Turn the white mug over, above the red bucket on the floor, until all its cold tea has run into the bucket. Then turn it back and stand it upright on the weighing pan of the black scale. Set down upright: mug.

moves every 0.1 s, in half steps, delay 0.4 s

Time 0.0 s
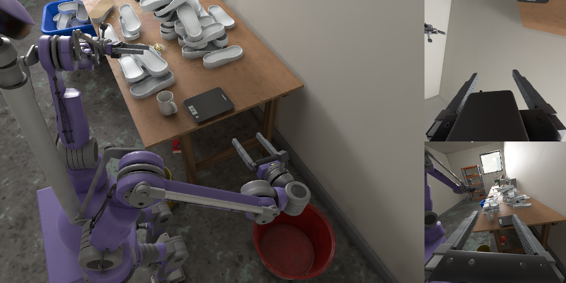C553 R519687393455507589587526542080e457635328 L426685507599507491505543590080e385629430

hold
R501500499 L501500499501502501500
R504500493500502500500 L503502497504504504500
R509500487500504500500 L506504497512510508500
R513502480499506499500 L508506494519516512500
R516502477499506499500 L510508492523518516500
R517500475500506500500 L511508491524520519500
R517500472500508500500 L511508491525520520500
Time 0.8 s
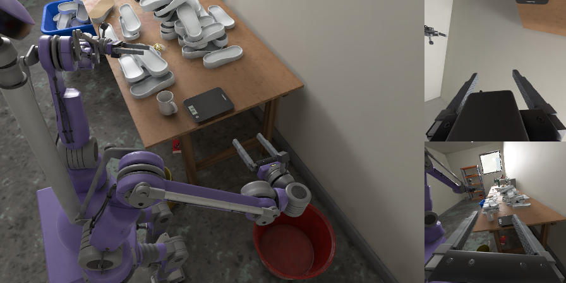C553 R520687392456507590587526541080e457635328 L427685507599509489507540591080e385629430

R517502472497508500500 L511510491526520519500
R516500474497508500500 L510508492525522517500
R517500472499508499500 L510508495524520519500
R516500471499506499500 L510510495524520519500
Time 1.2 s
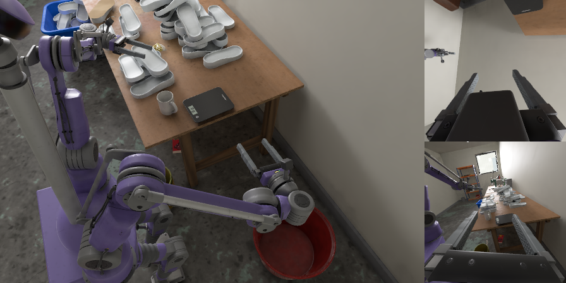C553 R524687386461508592590526536080e457635326 L429687505593527477517524596080e386628428

R516500471500506500500 L510508492525520517500
R514500472500508500500 L508508494525520517500
R514502472499508499500 L508508494525520517500
R514500472499508499500 L508508497525520517500
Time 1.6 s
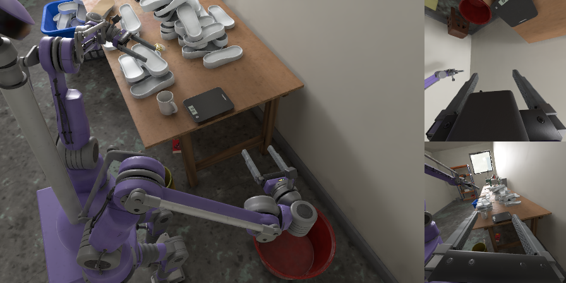C553 R527687381466509594592526531080e457634324 L431689504585542470529511595080e388628426

R514500472499506499500 L508508497526520519500
R513500471497506500500 L507508495525520520500
R511500470499508501500 L507508495524520519500
R511500470500508500500 L508508497525520517500
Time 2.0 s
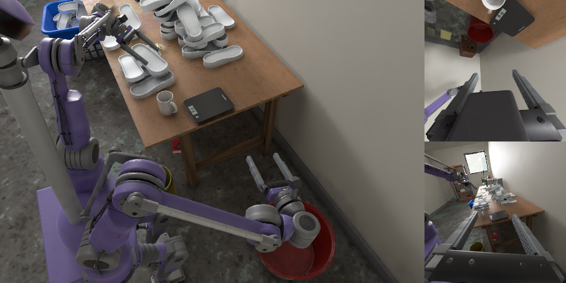C553 R530687374471510595593525525080e457634323 L433691502574559467543497590080e389627423

R513500471499506499500 L508508497525520517500
R513500471499506499500 L508506497525520517500
R511500470499508499500 L508506500525520517500
R508500470500508500500 L508506500526520519500
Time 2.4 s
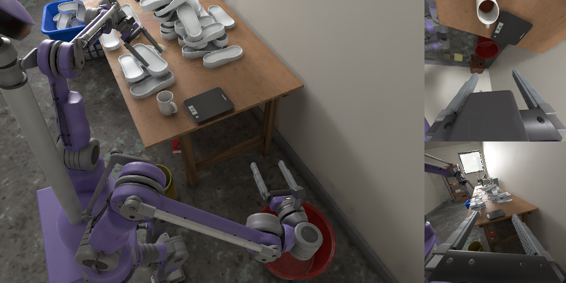C553 R533687368477511597595526520080e457634321 L435693501559575469557488581080e390626420

R508498470500508500500 L507506498525520520500
R511498470499508499500 L507506498524520519500
R511500470499508499500 L507506501525520517500
R508500470499506499500 L507504501525520517500
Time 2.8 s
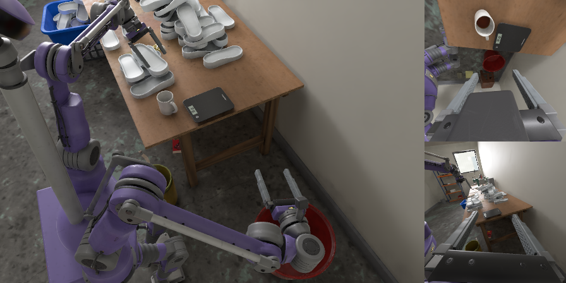C553 R536687361482512598596525514080e457634319 L437694501544587477571482568080e391625415

R507498469499506501500 L508504500525520517500
R508498470499508501500 L508504500526520519500
R508500470499508499500 L507504501526520519500
R507500469499506499500 L509502502525522517500
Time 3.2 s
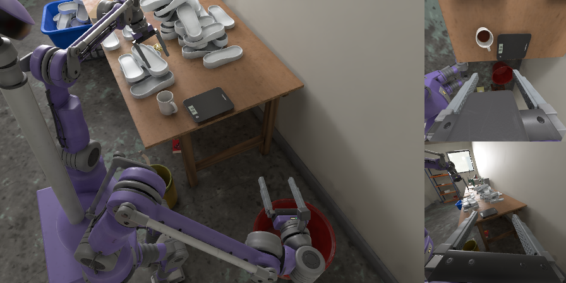C553 R538687354488513598597525508080e457634317 L438696501528595488583482552080e391624410

R507498469499506499500 L510502501525522517500
R506498470499508499500 L510502501525520517500
R504498469500508500500 L509502502525520517500
R504498469500508500500 L509502502525520517500
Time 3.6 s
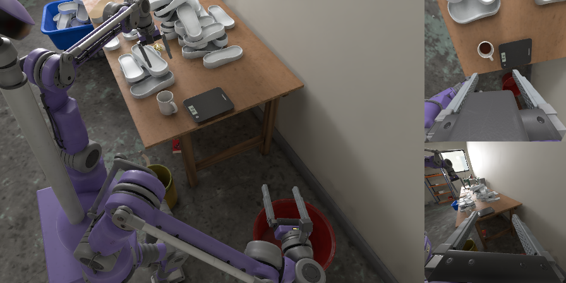C553 R540687348493514599597524503080e456634315 L440696501514599504593486535080e390623405

R506500470499506499500 L510502501522518517500
R505500477499506499500 L508500500519514515500
R502500486 L504500501513510509500
R500498492 L501502501507506504500
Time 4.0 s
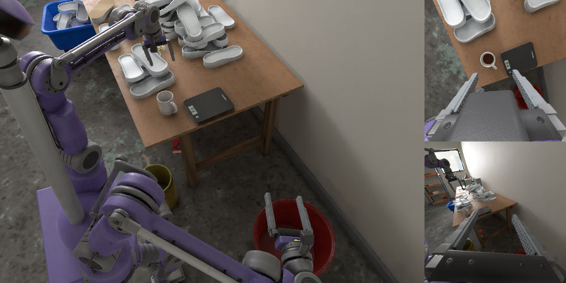C553 R541686340500515599597524497080e456633313 L442697502501597524599495516080e386623400

hold
hold
hold
R500504500 L500502500
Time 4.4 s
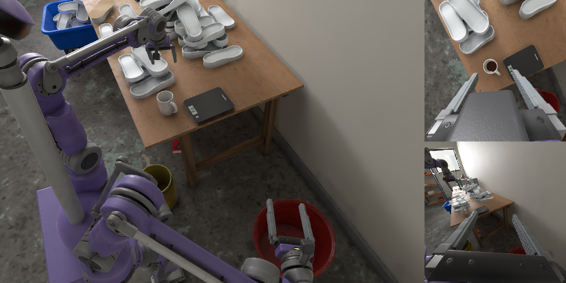C553 R542686336503515599597523494080e455633312 L443697502496594534600501507080e385623398

R500512500e500512500 L499512499e500512500
R500524500e499524501 L499524499e500524500
R500534500e499534501 L500534500e501534501
R500542500e500538500 L500542500e503538503
R501552501499500501500e503542500 L500552500e503540503
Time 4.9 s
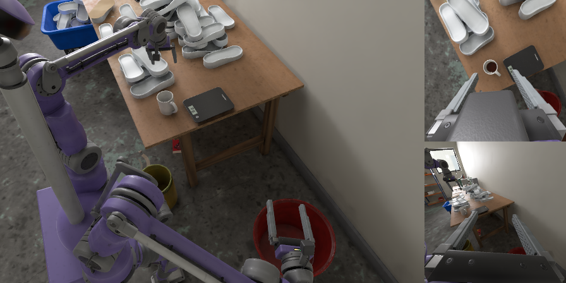C553 R542687336503515599597523494080e455633312 L443698502496594534600501507080e385622398

R501550501e503542500 L500550500e503540503
R500544500e501540501 L501542501e503540503
R500540500e500540503 L501540501e504540501
R501538499e500540503 L500538500499500501500e503540500
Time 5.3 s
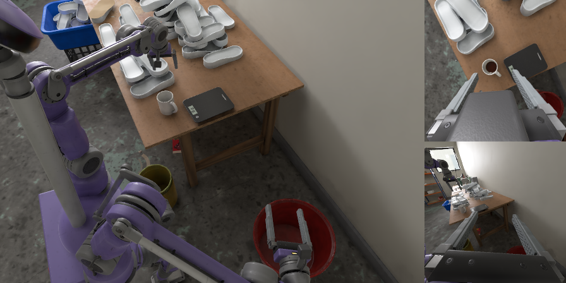C553 R542695336502515599597524494080e456640312 L443706502496594534600501507080e385629398

R501538499e500540503 L500540500e503540500
R500538500e499540504 L501538501e503540497
R501540501e500540506 L501540501e503542497
R501538501e500540506 L500538500e501542496
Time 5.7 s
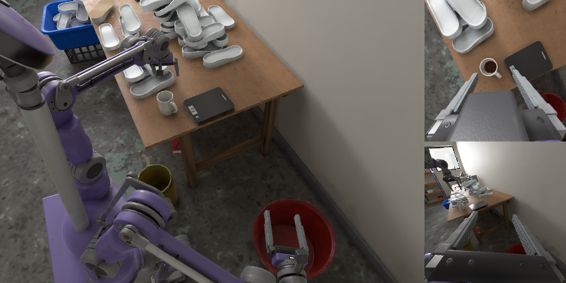C553 R542706336502516599597524494080e457652313 L443717502496594534600502507080e385640398

R500538500e500540506 L501538499e503542494
R500538500e500540506 L500540500e504544496
R500538500e502542507 L500538500e504544496
R500540500e502542507 L500538500e503544494
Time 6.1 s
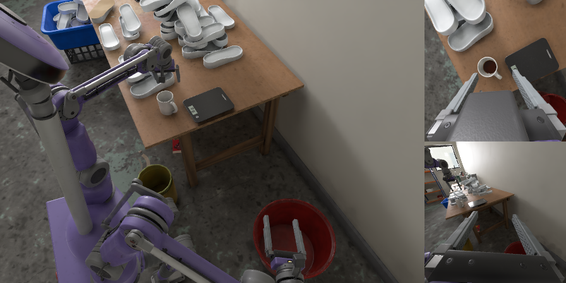C553 R542714336502516599597524494080e457658313 L444725502495594533600502507080e386647398

R500538500e502540507 L500538500e503544494
R500536500e500538508 L500536500e504542493
R499534501e500538508 L500534500e504540493
R499530499e499536507 L500532500501500499500e502540491
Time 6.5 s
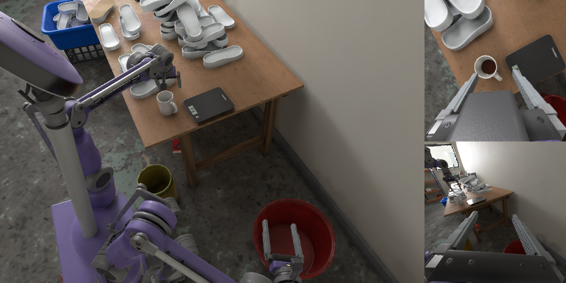C553 R542723336502516599597524494080e457667315 L444734502496594533600502507080e387656397

R499524499e498534509 L499524499e502538491
R499514499e497520506 L499514499e501524496
hold
hold
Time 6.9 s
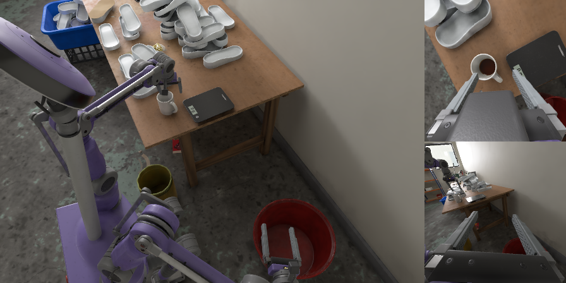C553 R542730336502516599597524494080e457676316 L444742502496594533600502507080e388665396

hold
hold
L500500500
L500506503500500500490
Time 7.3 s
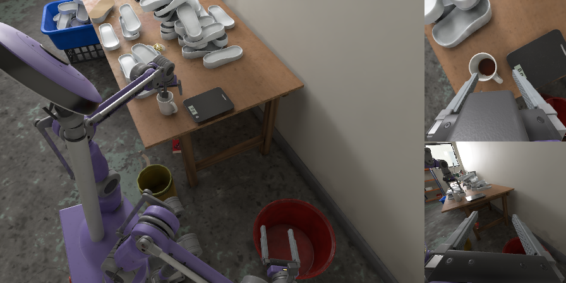C553 R542733336502516599597524494080e457681317 L443744502496594534600501507080e388671395

L500520508
L501534514500500500478
L499546518
L498548520500500500484
L499542516
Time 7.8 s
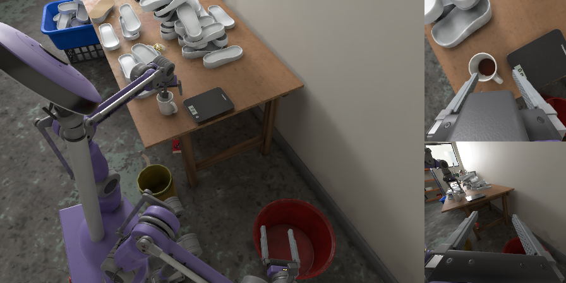C553 R542733336502516599597524494080e457681317 L443745502496594534600502507080e388671395

L499532513499500501489
L498524509
L500518506
L500508503
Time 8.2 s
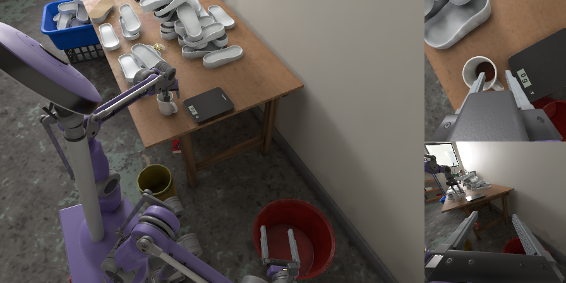C553 R542733336502516599597524494080e457681317 L443755506496594534600501507047e391671399

hold
L500500500500500500464
hold
hold
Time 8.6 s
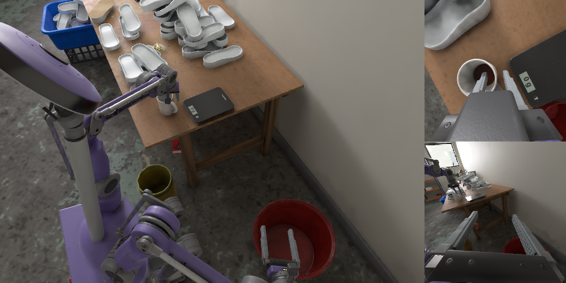C553 R542733336502516599597524494080e457681317 L443759508496594533600502507036e393671402

hold
L500498500
L500488500
L501472499
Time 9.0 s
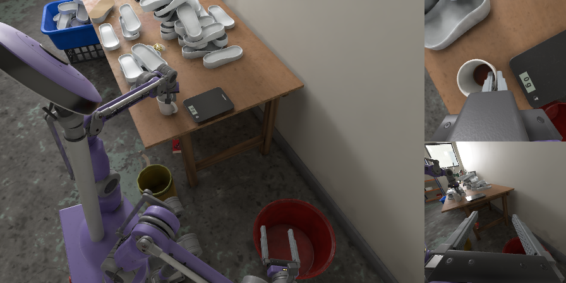C553 R542733336502516599597524494080e457681317 L443759508495594533600502507007e393671402

R500500500 L508450491501502501500
L516432482501504501500
L532438464500506500500
L546458452500510500500
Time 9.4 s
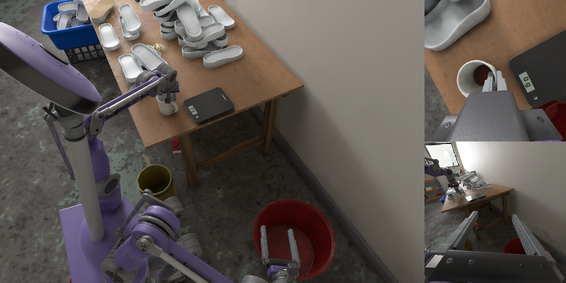C553 R542733336502516599597524494080e457681317 L443758508496594533600502507007e393671402

L542476460500510500500
L527486473500506500500
L513494485
hold
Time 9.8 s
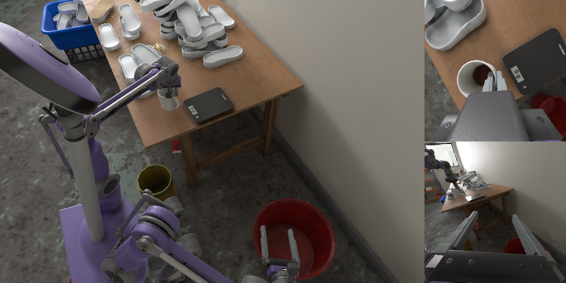C553 R542733336502516599597524494080e457681317 L450745501497594534600502502007e389671398

hold
hold
L511498488501504501500
L526498475501506501500
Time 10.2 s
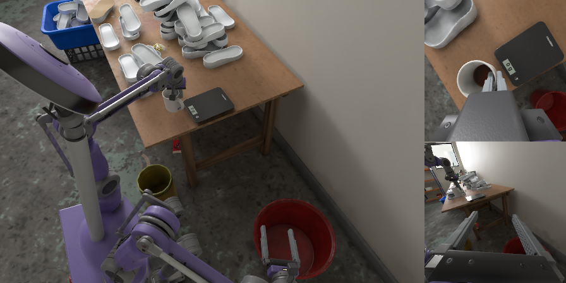C553 R542733336502516599597524494080e457681317 L454743497498594534600502500007e388671397

L544498454499510501500
L562498437499514501500
L571498427500516500500
L575498423499516499500
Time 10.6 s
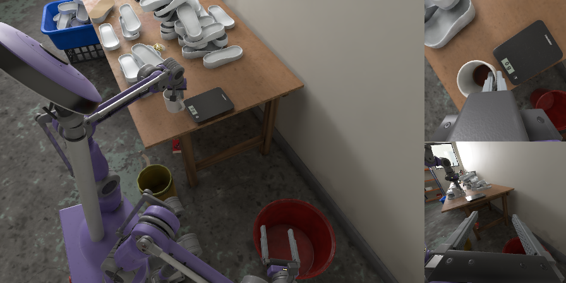C553 R542733336502516599597524494080e457681317 L457743495499594535600502497007e387670397

L575502423499516499500
L575506423500518500500
L574512421499518501500
L571520421499518501500
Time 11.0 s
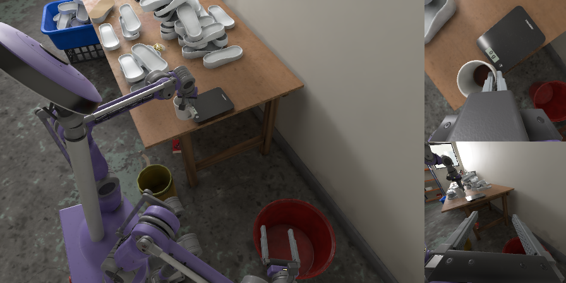C553 R542733336502516599597524494080e457681317 L469743482502594534599502488007e385670399

L571530424500518500500
L569538427499518499500
L566544427499518499500
L563550428500518500500
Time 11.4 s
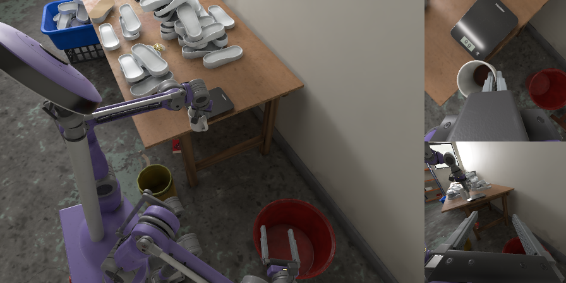C553 R542733336502516599597524494080e457681317 L486745464506594534597503475007e387671403

L562552429499518501500
L562554432499518501500
L562554432500520500500
L560554430500520500500
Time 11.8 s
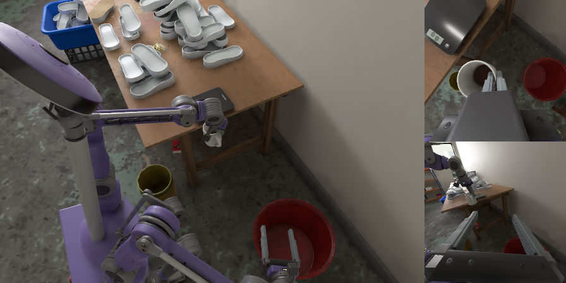C553 R542733336502516599597524494080e457681317 L501755448512594532592502462007e394672407

L560554430499518501500
L560554430499518501500
L560556430500518500500
L559556432500518500500
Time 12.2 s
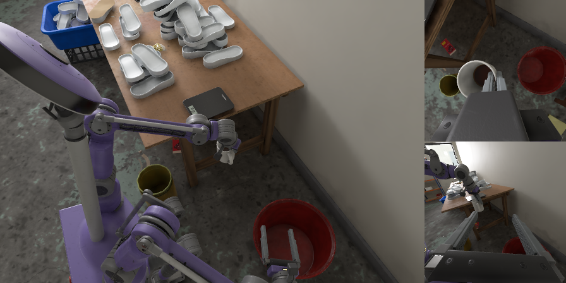C553 R542733336502516599597524494080e457681317 L515767433516594531586502449007e405675409

L559554432500518500500
L560554430500520500500
L560556430500520500500
L559556432500518500500
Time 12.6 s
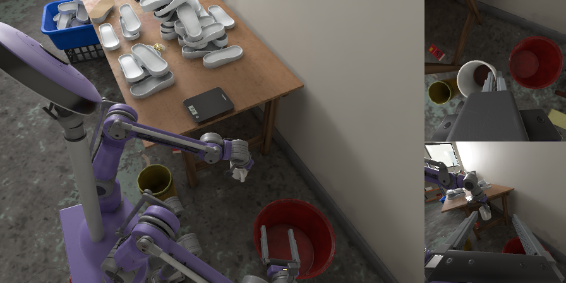C553 R542733336502516599597524494080e457681317 L529780418519594528578502438007e419681407

L559556432499518501500
L559556429499518501500
L559556432500518500500
L559556432499520499500
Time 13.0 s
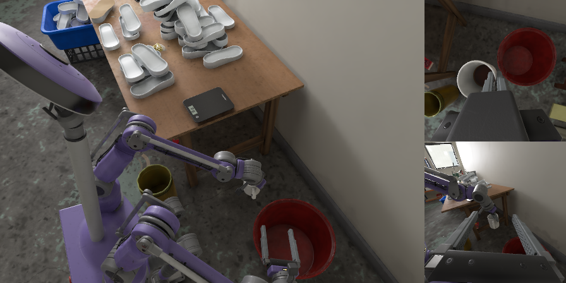C553 R542733336502516599597524494080e457681317 L542793403523594525568502427007e433690403

L560556430497518497500
L562554429496516496500
L566548427488514492500
L567544429480512490500
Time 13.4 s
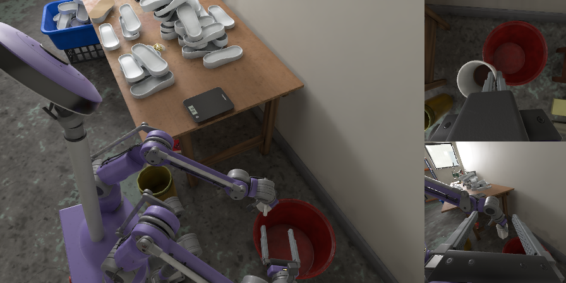C553 R542733336502516599597524494080e457681317 L555806388526594521558502418007e446703396

L566536433474508487500
L564528439469504483500
L558520448467502483500
L553514453467500483500
